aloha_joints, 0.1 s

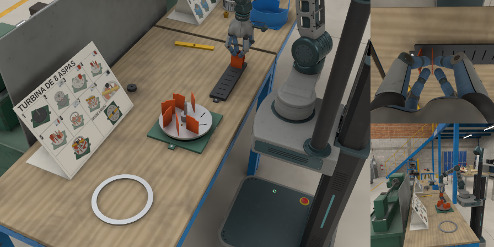R joints 90 -71 8 121 0 52 -63, 362 -265 99, 0 0 -100, 71 70 0, 20, tips 0 -20 157, 20 0 157, 0 20 157, -20 0 158. Torso joints 594. Base. Camera -61 1186 1070, 31 -66 -68, -91 -42 -1
[1.570, -1.248, 0.135, 2.108, -0.007, 0.899, -1.093, 0.13, 0.000, -0.020, 0.157, 0.020, 0.000, 0.157, 0.000, 0.020, 0.157, -0.020, 0.000, 0.158, 0.594, 0.000, 0.000, 0.000]

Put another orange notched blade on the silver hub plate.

[1.568, -1.252, 0.163, 2.138, 0.002, 0.835, -1.104, 0.13, 0.000, -0.019, 0.157, 0.020, 0.000, 0.157, 0.000, 0.020, 0.157, -0.019, 0.000, 0.158, 0.594, 0.000, 0.000, 0.000]
